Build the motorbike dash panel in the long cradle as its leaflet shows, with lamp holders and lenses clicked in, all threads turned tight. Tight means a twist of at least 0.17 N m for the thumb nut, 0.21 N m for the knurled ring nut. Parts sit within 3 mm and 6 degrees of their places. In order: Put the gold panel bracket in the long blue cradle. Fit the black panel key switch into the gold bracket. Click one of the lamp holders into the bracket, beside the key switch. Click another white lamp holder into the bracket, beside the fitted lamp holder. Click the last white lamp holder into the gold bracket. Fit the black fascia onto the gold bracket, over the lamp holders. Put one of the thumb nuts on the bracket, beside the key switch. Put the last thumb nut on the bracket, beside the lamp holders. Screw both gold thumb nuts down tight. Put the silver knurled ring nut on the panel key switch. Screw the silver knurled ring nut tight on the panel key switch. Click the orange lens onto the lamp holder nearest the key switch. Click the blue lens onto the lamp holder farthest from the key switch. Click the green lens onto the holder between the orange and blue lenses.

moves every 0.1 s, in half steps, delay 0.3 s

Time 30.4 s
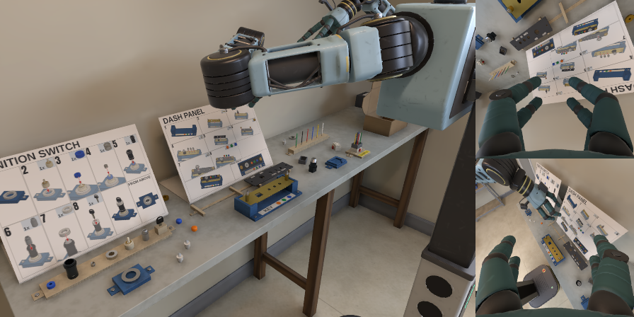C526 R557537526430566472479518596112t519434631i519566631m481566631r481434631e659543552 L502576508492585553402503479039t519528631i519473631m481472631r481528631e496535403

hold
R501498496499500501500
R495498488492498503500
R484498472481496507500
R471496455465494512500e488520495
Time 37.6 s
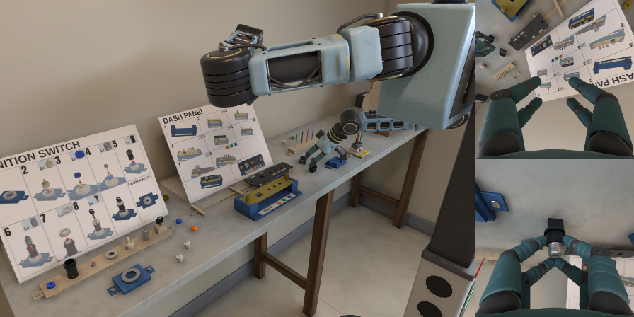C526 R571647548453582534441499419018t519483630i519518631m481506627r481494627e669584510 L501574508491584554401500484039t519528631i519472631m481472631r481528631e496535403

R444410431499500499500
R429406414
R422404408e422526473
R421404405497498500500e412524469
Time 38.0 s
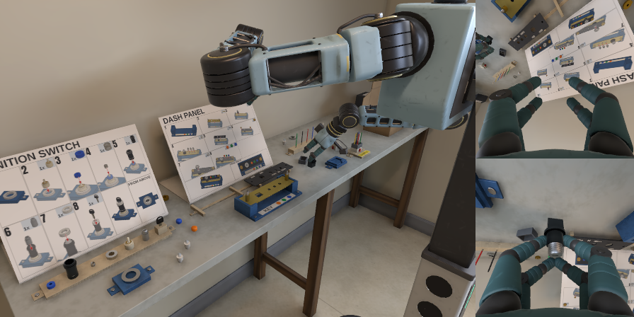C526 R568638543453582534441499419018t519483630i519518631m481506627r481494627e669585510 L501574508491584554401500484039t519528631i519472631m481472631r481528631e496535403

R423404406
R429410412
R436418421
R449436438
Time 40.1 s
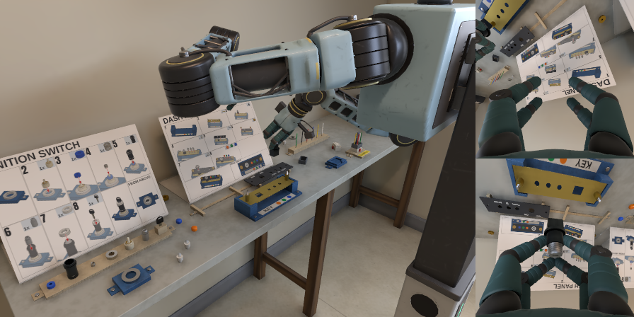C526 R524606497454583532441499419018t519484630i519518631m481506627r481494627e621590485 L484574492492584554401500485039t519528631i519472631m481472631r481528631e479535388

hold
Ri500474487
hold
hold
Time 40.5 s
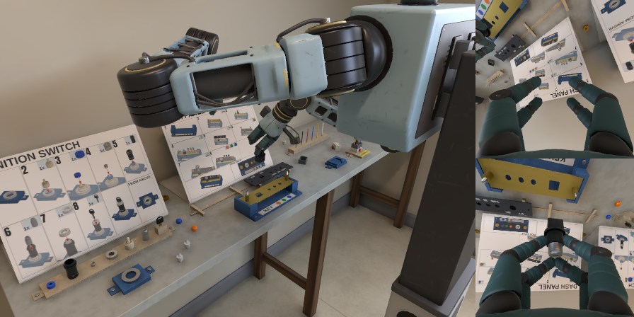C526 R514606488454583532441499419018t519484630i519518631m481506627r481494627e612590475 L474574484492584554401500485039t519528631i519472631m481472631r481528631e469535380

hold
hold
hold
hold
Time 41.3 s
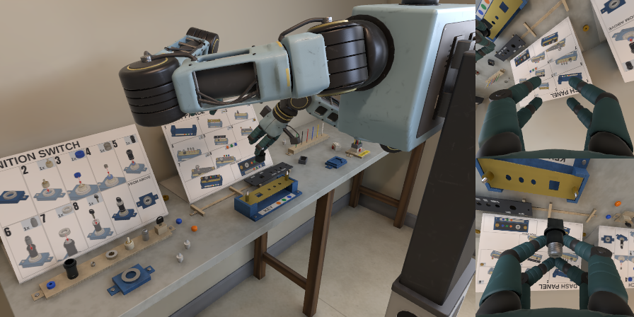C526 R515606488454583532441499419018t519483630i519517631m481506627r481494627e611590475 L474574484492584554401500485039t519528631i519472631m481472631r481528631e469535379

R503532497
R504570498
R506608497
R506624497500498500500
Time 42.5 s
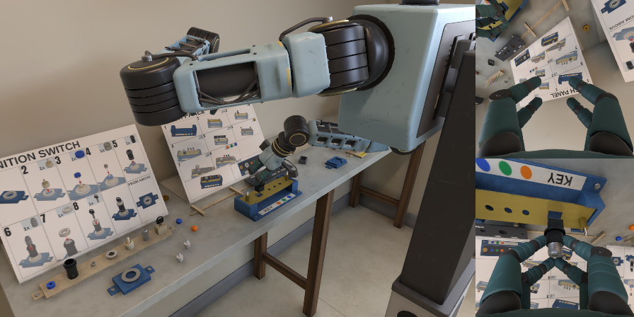C526 R515633487454583532442499419018t519483630i519517631m481506627r481494627e617591474 L474574484492584554401500485039t519528631i519472631m481472631r481528631e469535379

hold
R501506499
R501514499499498499500
R501516499
hold
R503502500499500501500
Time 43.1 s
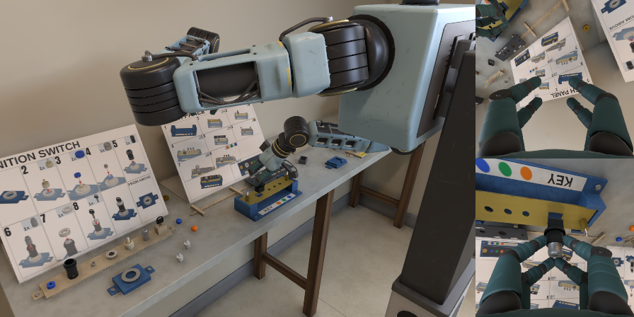C526 R515634488454583532442499419018t519483630i519517631m481506627r481494627e617591474 L474574484492584554401500485039t519528631i519472631m481472631r481528631e469535379

hold
hold
hold
hold
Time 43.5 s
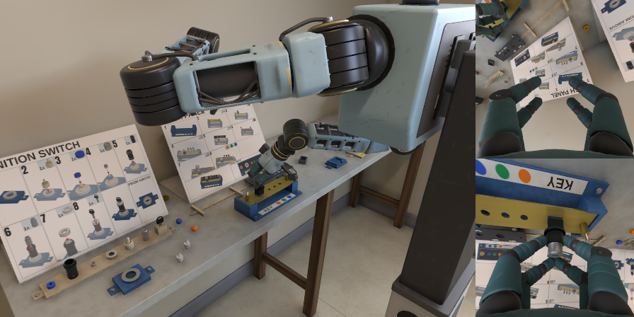C526 R515636487454583531442498418018t519483630i519517631m481506627r481494627e617591474 L474574484492584554401500485039t519528631i519472631m481472631r481528631e469535379

R501500499500498500500
R501502499
R501504499
R501504499
R501504499
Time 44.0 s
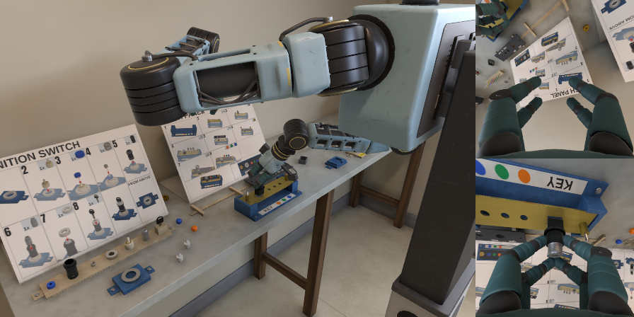C526 R515636487453583530443498418018t519483630i519517631m481506627r481494627e617591474 L474574484492584554401500485039t519528631i519472631m481472631r481528631e469535379

R503504500
hold
R503502500
hold
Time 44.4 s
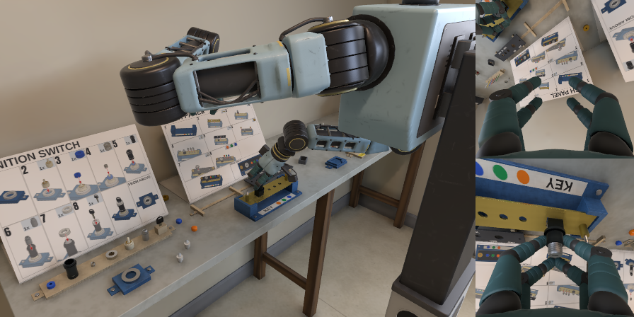C526 R515637487453583530443498418018t519483630i519517631m481506627r481494627e617591474 L474574484492584554401500485039t519528631i519472631m481472631r481528631e469535379

hold
hold
R503500500
R503498500
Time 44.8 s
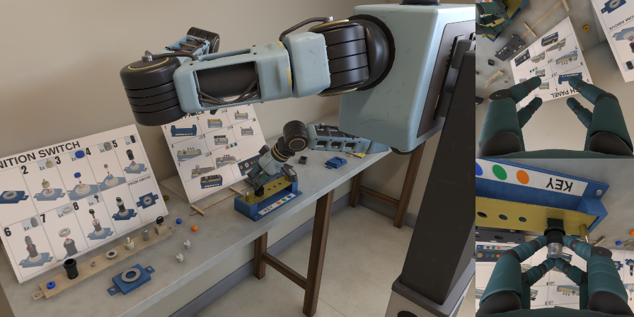C526 R515637487453583530443498418018t519483630i519517631m481506627r481494627e617591474 L474574484492584554401500485039t519528631i519472631m481472631r481528631e469535379

R503496500
R503494500
hold
hold
hold
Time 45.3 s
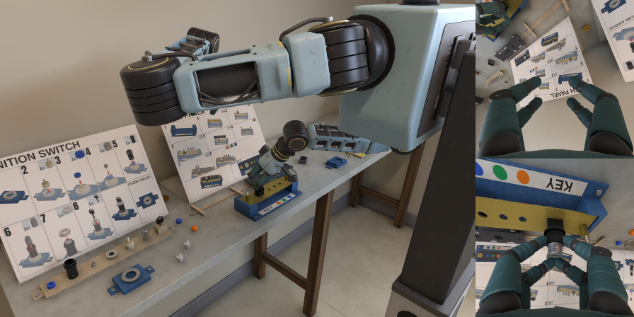C526 R515637487454583530443498418018t519483630i519517631m481506627r481494627e617591474 L474574484492584554401500485039t519528631i519472631m481472631r481528631e469535379

hold
R503500500503500500500
R501500501503502500500
R501502501
R501502501
R503504500
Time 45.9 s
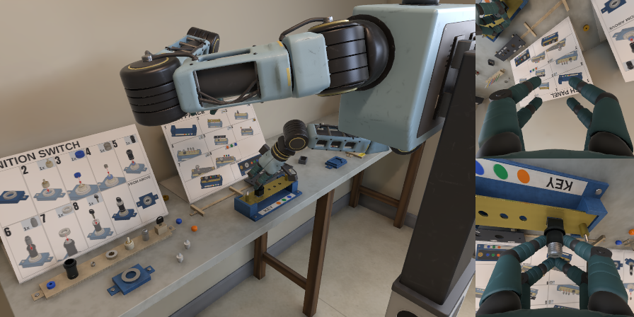C526 R515636487453583531443498418018t519483630i519517631m481506627r481494627e617591474 L474574484492584554401500485039t519528631i519472631m481472631r481528631e469535379

R503504500
hold
hold
hold
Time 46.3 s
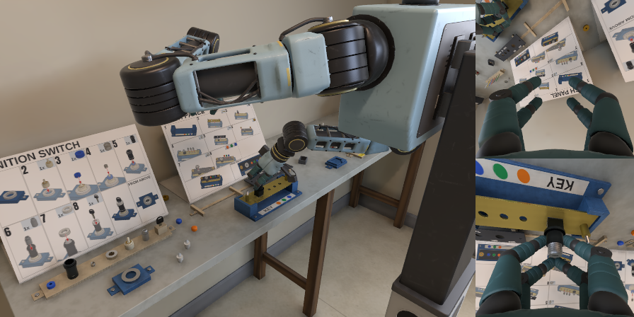C526 R515637488454583532442499418018t519483630i519517631m481506627r481494627e617591474 L474574484492584554401500485039t519528631i519472631m481472631r481528631e469535379

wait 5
R504500501
hold
hold
hold
R503500500
R503504500
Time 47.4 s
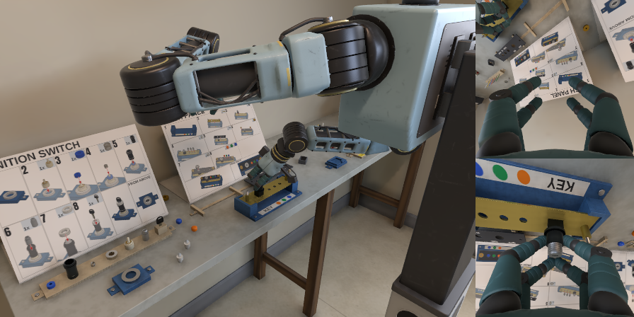C526 R515638488454583532442499418018t519483630i519517631m481506627r481494627e617591474 L474574484492584554401500485039t519528631i519472631m481472631r481528631e469535379

R503508500
R503512500
R503512500
R503512500
R503512500t500515494i500474487
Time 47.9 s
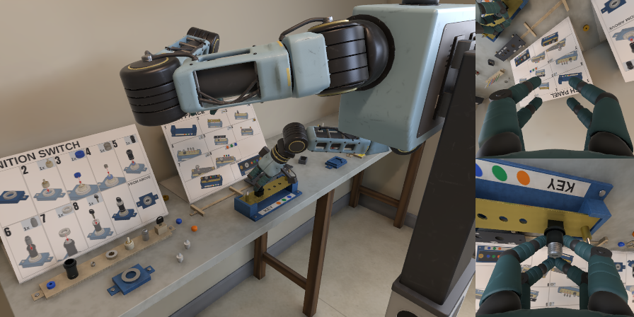C526 R515638488454583532442499418018t519483630i519517631m481506627r481494627e617591474 L474574484492584554401500485039t519528631i519472631m481472631r481528631e469535379

R503512500
R503510500
R503506500
R503504500
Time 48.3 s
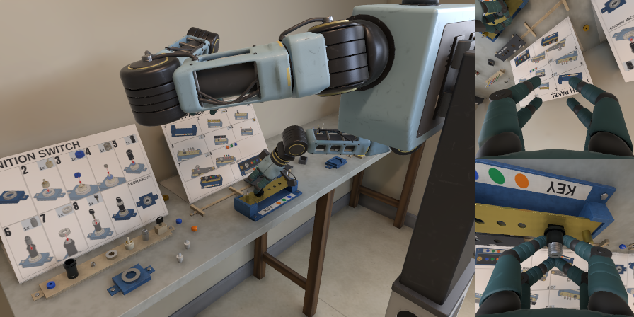C526 R515641488454583532442499418018t519483630i519517631m481506627r481494627e617591473 L474574484492584554401500485039t519528631i519472631m481472631r481528631e469535379

hold
R503502500
hold
hold
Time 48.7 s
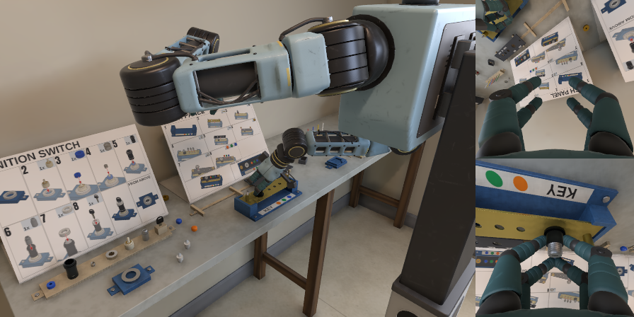C526 R515642488454583532442499418018t519483630i519517631m481506627r481494627e617591473 L474574484492584554401500485039t519528631i519472631m481472631r481528631e469535379

Rt500511496i500480491m500491496r500509496
R503500500t500504499i500493498m500497499r500503499
Rt500499500i500501500m500501500r500499500
Rt500497500i500503500m500503500r500497500
Rt500495500i500505500m500505500r500495500
R503498500t500490500i500509500m500514502r500486502
Rt500493500i500507500m500515503r500485503
R503494500t500497500i500504500m500513503r500487503
R503480500m500508502r500492502
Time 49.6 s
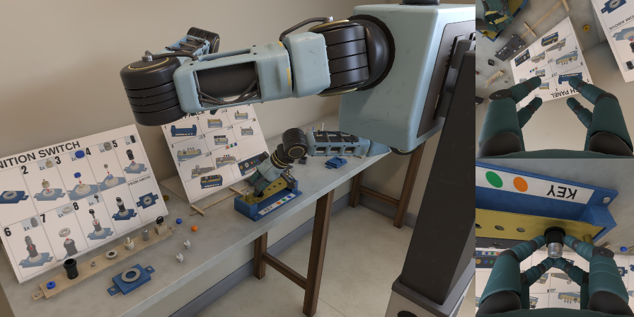C526 R515642488454583532442499418025t519480631i519521631m481509627r481491627e617591473 L474574484492584554401500485039t519528631i519472631m481472631r481528631e469535379

R503462500m500505501r500495501
R503454500r500497501
R503456500
R503472500
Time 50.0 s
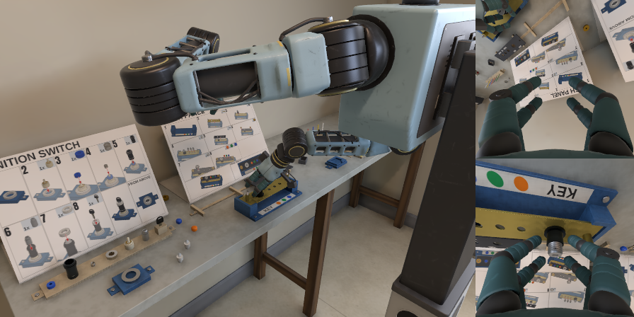C526 R515641488454583532442499418037t519474631i519527631m481523630r481477630e617591473 L474574484492584554401500485039t519528631i519472631m481472631r481528631e469535379

hold
hold
hold
R502484504 L499520480500496500500t500495500i500505500m500505500r500495500
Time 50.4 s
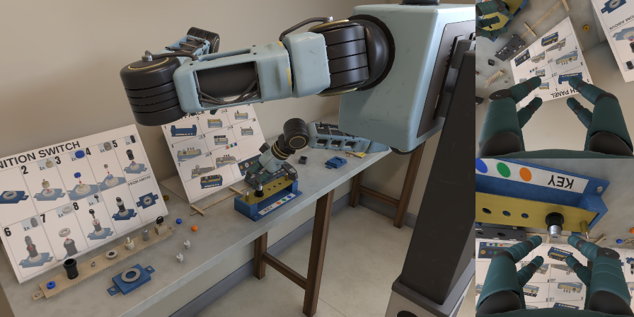C526 R515634488454583532442499418037t519474631i519527631m481526631r481474631e617591474 L474574484492584554401500485039t519528631i519472631m481472631r481528631e469535379

R503470511 L495544458500494500500
R505460515 L491574430500490500500t500495500m500505500
R505454518500498500500 L487592413500488500500t500499500i500501500m500501500r500499500
R509434538501488499500 L485604400497484500500t500495499i500507499m500507499r500493499
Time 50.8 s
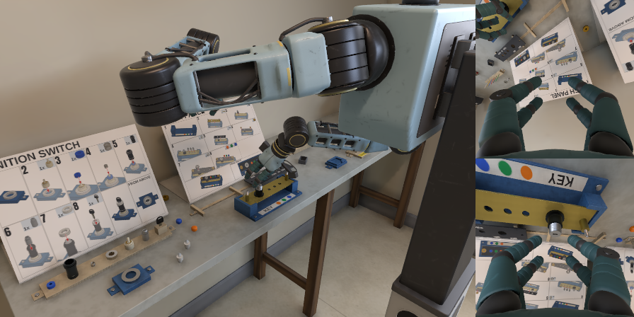C526 R515633488454583532442499418037t519474631i519527631m481526631r481474631e617591474 L474576483491584554401500484035t519526631i519474631m481474631r481526631e469535379

R513408560501478499500 L483608396497484500500t500498500i500502500m500502500r500498500
R516388581501474499500e504480568 L483612396497484500500t500495498i500507498m500507498r500493498
R516380590500474500500e498474571 L483612396499484499500t500501500i500499500m500499500r500501500
R516378593499474499500e491470573 L483612396499484499500
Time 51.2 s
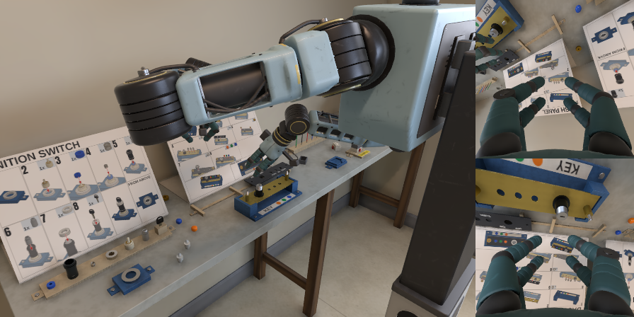C526 R516626491453583531444499417037t519474631i519527631m481526631r481474631e617590477 L472589471488584553402500478028t519522631i519478631m481477631r481522631e471538365

R517376591500474497500e486464576 L483610396499484499500t500502501i500497501r500503501
R517376591501474499500 L484606402499484501500m500499501
R517378588501474499500 L488600411497484500500
R516388584500476500500 L492582434
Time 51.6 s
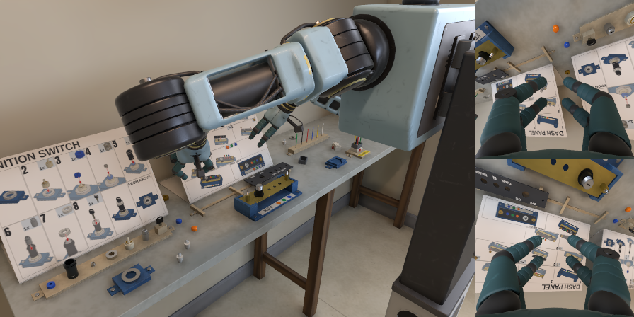C526 R518604507449583522459499409037t519474631i519527631m481526631r481474631e618586489 L468611451483584551405500467024t519521631i519480630m481480630r481520630e476538352

R514400574500478500500 L496564459
R513422557500484500500 L499538480
R509444541500488500500 L501520493
R508468524
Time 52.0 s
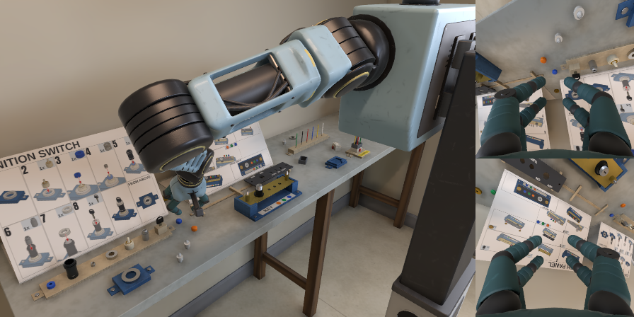C526 R520586520448584516472500404037t519474631i519527631m481526631r481474631e614578502 L465626437479585549408500460026t519521631i519479631m481479631r481521631e479538346

R505482510
hold
R503498500
hold
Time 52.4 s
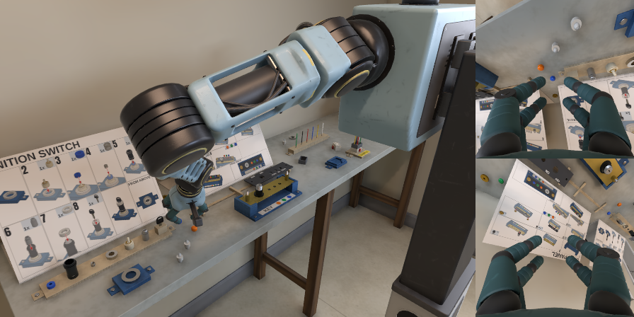C526 R522574529446584511480500402037t519474631i519527631m481526631r481474631e612573508 L465631435479585548408500460026t519521631i519479631m481479631r481521631e479539346

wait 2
L501488490501486501500
L499478483501468501500
L497478476500446500500
L496484475500432500500
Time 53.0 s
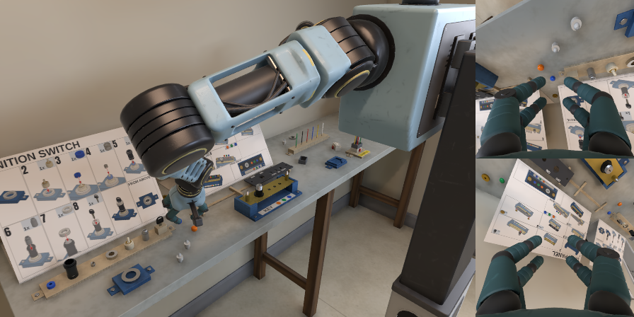C526 R522574529446584511480500402037t519474631i519527631m481526631r481474631e612572509 L465631435479585548408500460026t519521631i519479631m481479631r481521631e479539346

L496492472500422500500
L494496471500418503500
L494496471501418501500
L494498468500418500500e494530530
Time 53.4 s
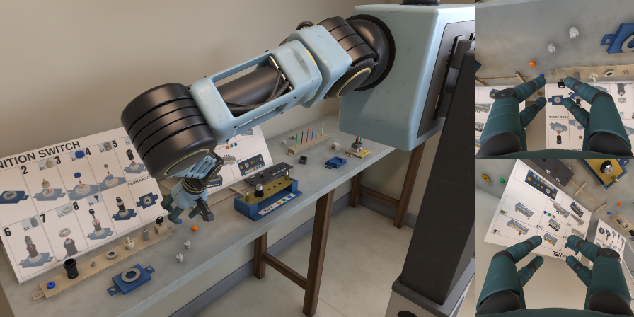C526 R522574529446584511480500402037t519474631i519527631m481526631r481474631e612572509 L463628431465585540425500434026t519521631i519479631m481479631r481521631e480539345

L493496469500418500500
L493498469499418501500
L493500472499416501500
L495502476499420501500
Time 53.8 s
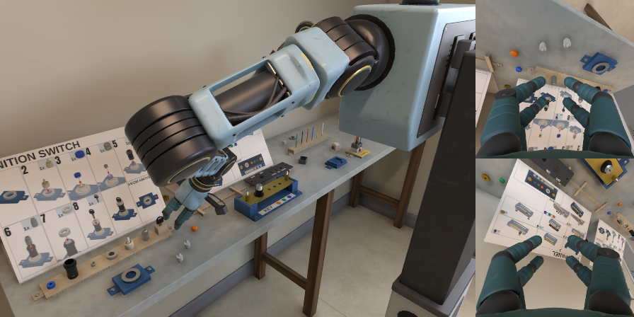C526 R522574529446584511480500402037t519474631i519527631m481526631r481474631e612572509 L462628425451585519465501406026t519521631i519479631m481479631r481521631e480544348

L496512480500438500500
L498522482500462500500
L498520487500482500500
L501512493
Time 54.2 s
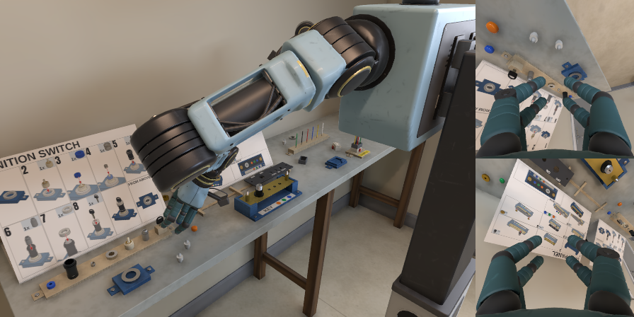C526 R522574529446584511480500402037t519474631i519527631m481526631r481474631e612572509 L460628420447585494512500401026t519521631i519479631m481479631r481521631e479549354

hold
hold
hold
L505488507500514500500
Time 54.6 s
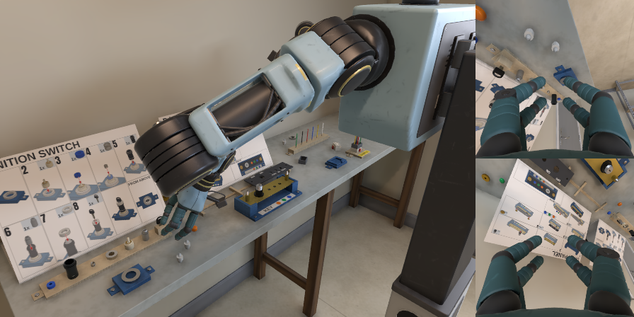C526 R522574529446584511480500402037t519474631i519527631m481526631r481474631e612572509 L460631418448585488524500403026t519521631i519479631m481479631r481521631e479552356

L506478514500530500500
L509478519500552500500
L510484522500568500500
L510492525500578500500
L511496526500582500500
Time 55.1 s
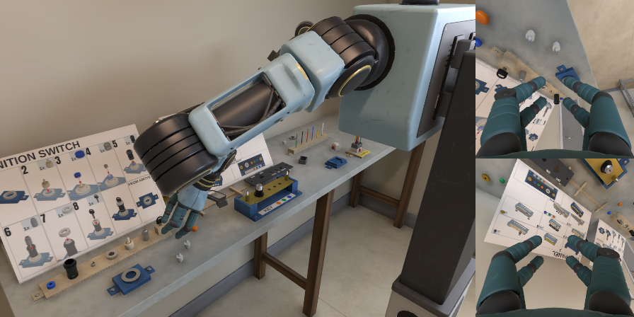C526 R522574529446584511480500402037t519474631i519527631m481526631r481474631e612572509 L460630419448585491518500402026t519521631i519479631m481479631r481521631e479551355

L511498529500582500500
L511498529500582500500
L510496531500582500500
L510496531500582500500
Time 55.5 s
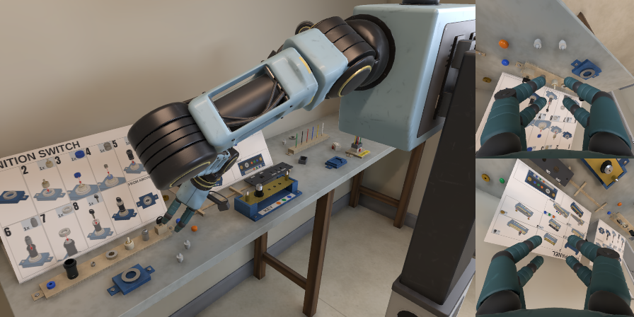C526 R522574529446584511480500402037t519474631i519527631m481526631r481474631e612572509 L461628424449585513475500403026t519521631i519479631m481479631r481521631e479546350

L510498528500582500500
L508502524503578500500
L507510519503560500500
L505520515500540500500
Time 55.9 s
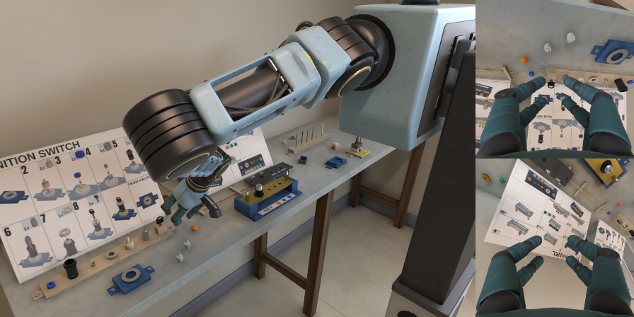C526 R522574529446584511480500402037t519474631i519527631m481526631r481474631e612572509 L463628430461585535433500426026t519521631i519479631m481479631r481521631e480541346

L505520510500520500500
L503512506
hold
hold
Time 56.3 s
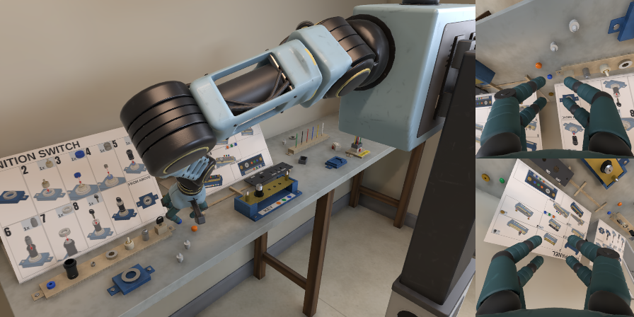C526 R522574529446584511480500402037t519474631i519527631m481526631r481474631e612572509 L464629434476585547411500454026t519521631i519479631m481479631r481521631e480539345

hold
L501488493500486500500
L499478486500468500500
L499478477500448500500
L496484475499432501500
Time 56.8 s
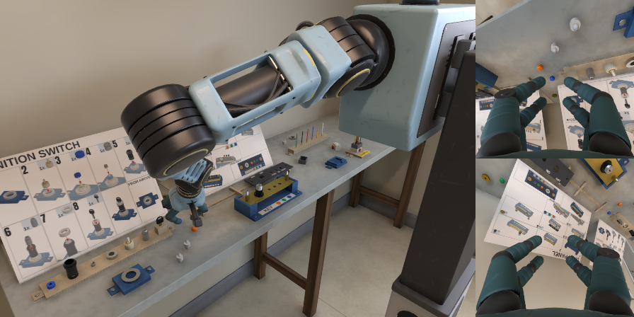C526 R522574529446584511480500402037t519474631i519527631m481526631r481474631e612572509 L464631435479585549409500460026t519521631i519479631m481479631r481521631e479540346

L496492472499422501500e496516513
L494496471500418503500
L494496471501418501500
L494498471501418501500
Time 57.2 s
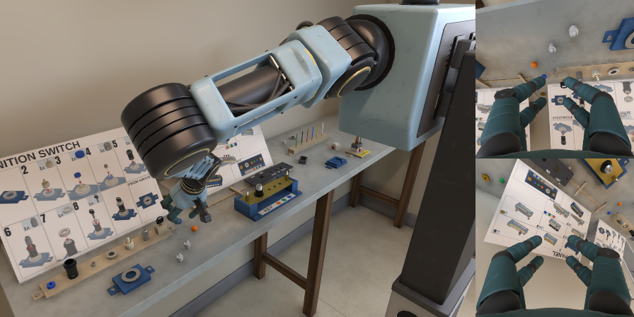C526 R522574529446584511480500402037t519474631i519527631m481526631r481474631e612572509 L464628431468585541421500438026t519521631i519479631m481479631r481521631e480539345

L494498471500418500500
L494498471500416500500
L493498472499416501500
L493502475499420501500
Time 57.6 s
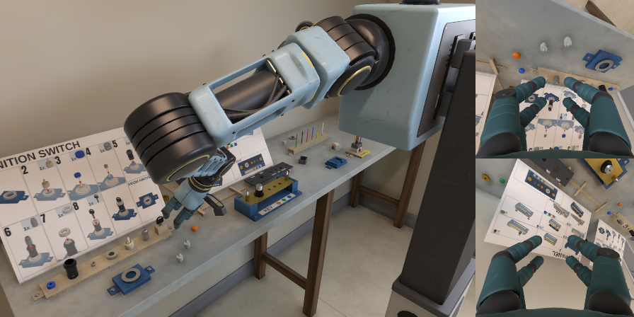C526 R522574529446584511480500402037t519474631i519527631m481526631r481474631e612572509 L462628426452585522459500409026t519521631i519479631m481479631r481521631e479543348

L496512480497440500500
L499522483499462499500
L501520487500482500500
L501512493
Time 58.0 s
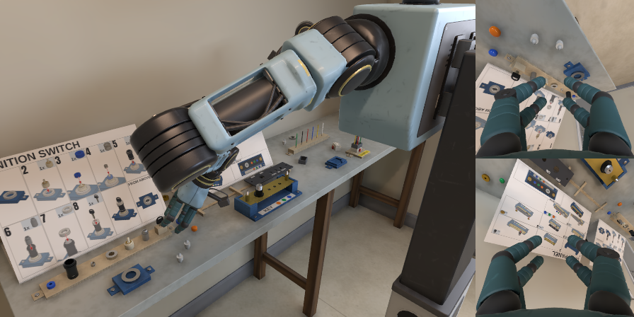C526 R522574529446584511480500402037t519474631i519527631m481526631r481474631e612572509 L460628421447585497507500400026t519521631i519479631m481479631r481521631e479550354

hold
L501500499500500500500
hold
hold
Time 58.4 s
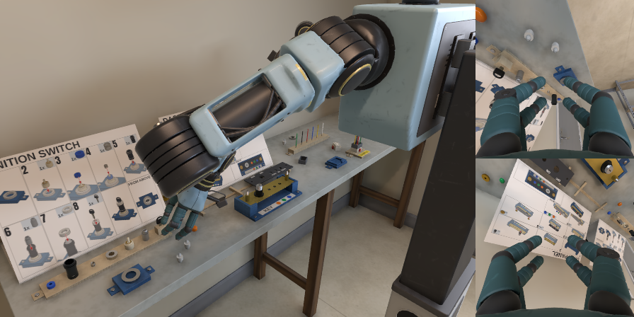C526 R522574529446584511480500402037t519474631i519527631m481526631r481474631e612572509 L460631418448585487524500403026t519521631i519479631m481479631r481521631e480553356

L503522500
L503546500e502518518
L503564500
L501566499
L503560500
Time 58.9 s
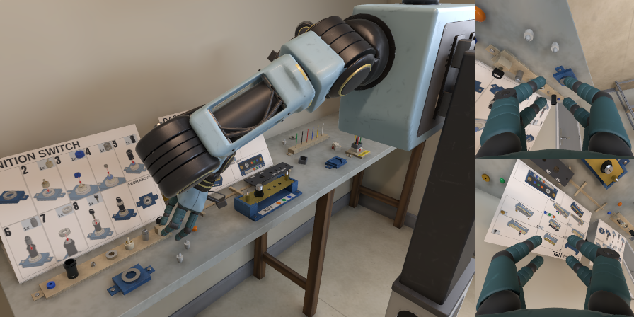C526 R522574529446584511480500402037t519474631i519527631m481526631r481474631e612572509 L460632418449585487524500403026t519521631i519479631m481479631r481521631e480553356

L504554498
L504542498
L504532498
L501518499
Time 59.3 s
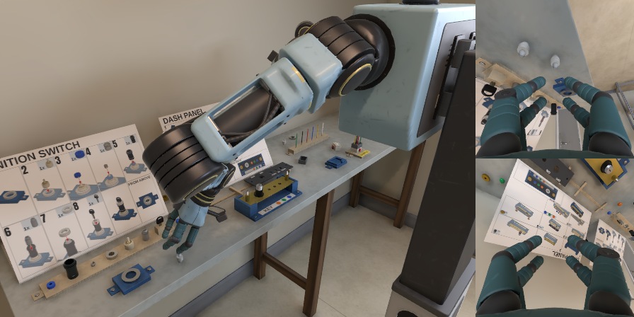C526 R522574529446584511480500402037t519474631i519527631m481526631r481474631e612572509 L460642418449585487524500403026t519521631i519479631m481479631r481521631e481558360

hold
L501502499
hold
hold
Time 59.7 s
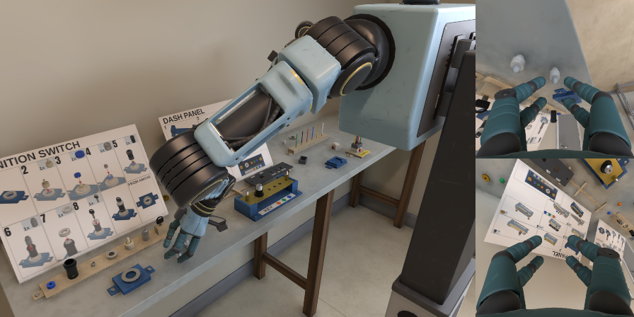C526 R522574529446584511480500402037t519474631i519527631m481526631r481474631e612572509 L460649418449585487524500403026t519521631i519479631m481479631r481521631e482561361

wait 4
Lt500495500i500504500m500505500r500496500
hold
Lt500495500i500504500m500505500r500496500
Lt500495500i500504500m500505500r500496500
Lt500495500i500504500m500505500r500496500
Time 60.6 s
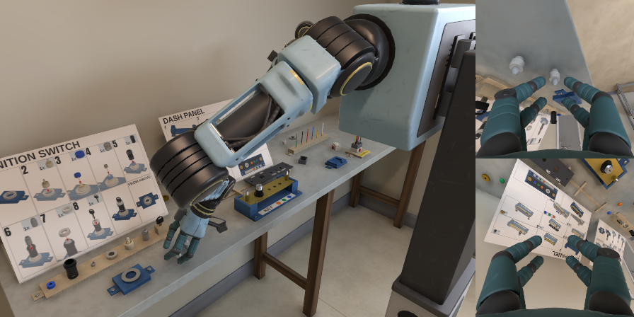C526 R522574529446584511480500402037t519474631i519527631m481526631r481474631e612572509 L460650418449585487524500403024t519520631i519479631m481480631r481521631e482561361

Lt500495500i500504500m500505500r500496500
Lt500495500i500504500m500505500r500496500
Lt500501500i500499500m500505500r500496500
Lt500501500m500505500r500496501
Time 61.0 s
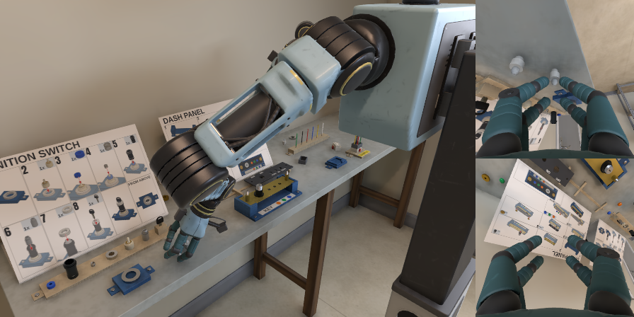C526 R522574529446584511480500402037t519474631i519527631m481526631r481474631e612572509 L460650418449585487524500403013t519513631i519484631m481486631r481516631e482561361

Lm500505500r500496501
Lm500504500r500495500
Lr500494500
Lt500495498i500507498m500506497r500494497
